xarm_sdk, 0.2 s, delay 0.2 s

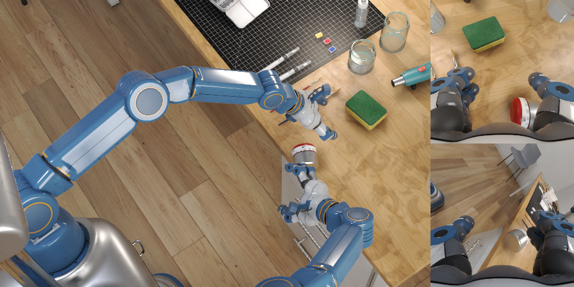R 563 -42 857, -17 87 -45, 64 45 62, 83, tips 0 -53 116, 15 52 118, -15 52 118. L 747 70 850, 55 -30 -78, -30 -94 15, 77, tips 0 51 116, 15 -49 118, -15 -49 118. Camera 139 -582 2451, 19 42 -89, 83 -55 -8
right.set_servo_cartesian([563.2, -42.5, 857.2, 126.1, -39.4, 166.4])
right.set_gripper_position(614)
right.move_thumb(0.0, -53.5, 116.0)
right.move_index(15.3, 51.8, 117.8)
right.move_middle(-15.3, 51.8, 117.8)
left.set_servo_cartesian([747.3, 70.1, 849.8, 169.1, -37.5, -11.2])
left.set_gripper_position(572)
left.move_thumb(0.0, 50.7, 116.1)
left.move_index(15.2, -49.0, 117.6)
left.move_middle(-15.2, -49.0, 117.6)

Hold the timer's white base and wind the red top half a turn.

right.set_servo_cartesian([579.1, -40.5, 840.8, 124.0, -47.7, 152.4])
right.set_gripper_position(617)
right.move_thumb(0.0, -53.6, 116.0)
right.move_index(15.3, 52.2, 117.8)
right.move_middle(-15.3, 52.2, 117.8)
left.set_servo_cartesian([719.8, 101.4, 890.2, 155.6, -30.1, -4.9])
left.set_gripper_position(581)
left.move_thumb(0.0, 51.2, 116.0)
left.move_index(15.2, -50.1, 117.6)
left.move_middle(-15.2, -50.1, 117.6)
